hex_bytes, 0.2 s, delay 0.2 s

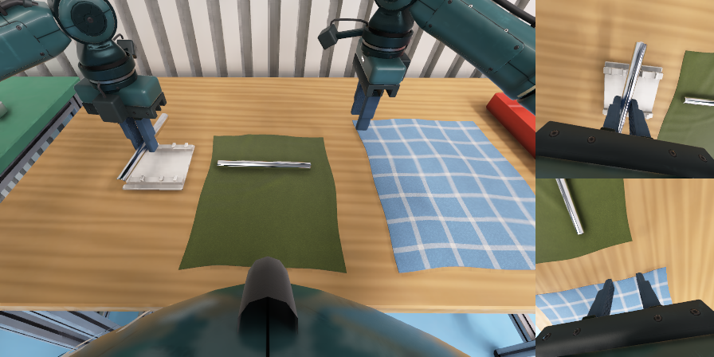R 175 290 414, 0 100 1, 3 -1 100, 38. L -222 311 359, 1 100 -1, 99 -1 -13, 15. Base. Head 0 49. Camera 370, 0 75 66, 100 0 0

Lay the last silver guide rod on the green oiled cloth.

800800800800800800A698C797F81480F809AE5FFF800800800800800
